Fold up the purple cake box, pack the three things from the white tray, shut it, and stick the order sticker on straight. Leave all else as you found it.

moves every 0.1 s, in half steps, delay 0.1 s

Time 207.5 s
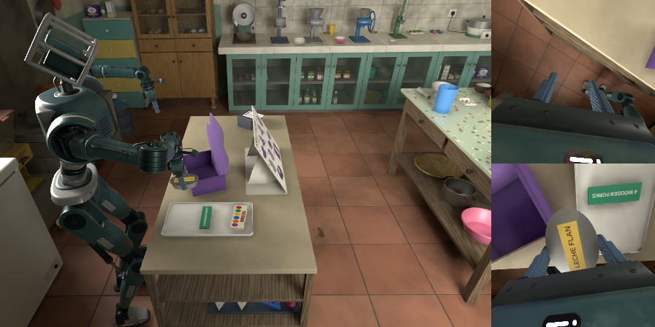C534 R428720543517599501514499401085e422643468 L374698680519598506529500404060e288641679

R501492616500484500500
R499496616500484500500
R499496616502484498500
R499494616502484498500e498502602
R500494612502486500500e490502600
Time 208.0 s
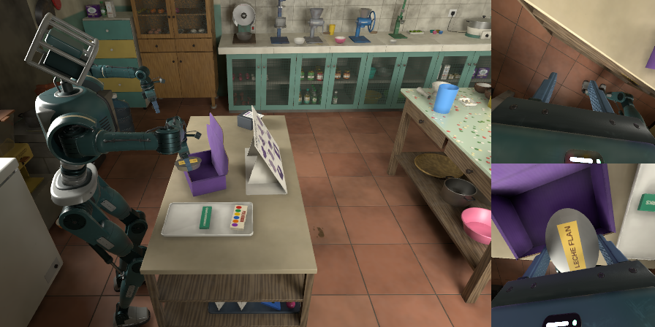C534 R428719575517599504528499404085e428644499 L374698680519598506529500404060e288641679

R500494592502492500500
R500496563
R502498531
hold
hold
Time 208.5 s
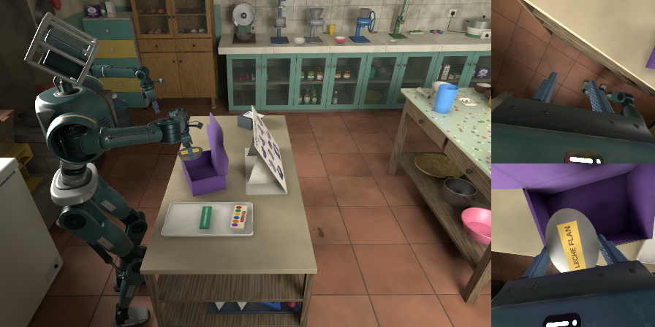C534 R428718593516599506533500406085e425646518 L374698680519598506529500404060e288641679

hold
R500500500
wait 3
R536506511
R567520522
R552548516
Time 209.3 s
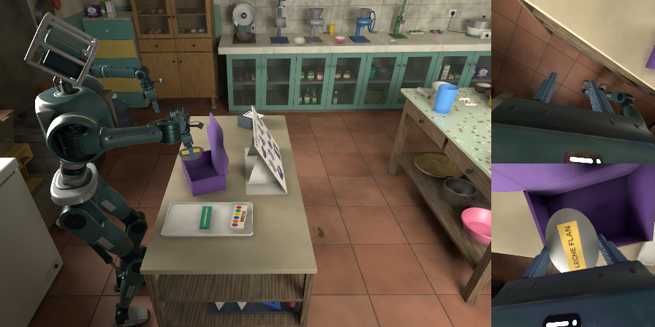C534 R431718594516598506533500406085e425647519 L374698680519598506529500404060e288641679

R525574507e491540516
R506588501e489546514
R500586500e487548512
R498570500e489536514
R498552498500500500511
